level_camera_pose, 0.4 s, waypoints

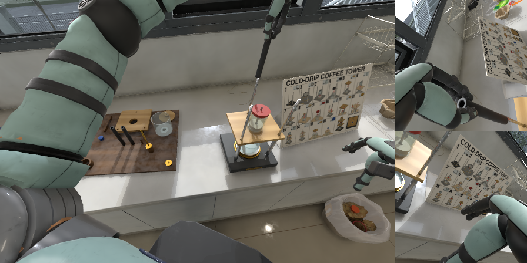R 341 331 159, 0 100 0, 38 0 93, 81, tips 13 -10 103, 18 89 104, 3 90 105. L 181 149 442, 0 100 -1, -73 -1 -68, 8, tips 14 -26 104, 20 -46 105, 6 -47 105. Base. Head 22 45. Camera 1384, -3 77 64, 100 4 0
R585583290500600500538500593081t500500500i500500500m500500500 L545537360500600499427499432008t500500500i500500500m500500500 B500500500 E500500

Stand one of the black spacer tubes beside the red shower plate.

L547537361500600500433500426000t499492498i499503499m499507497
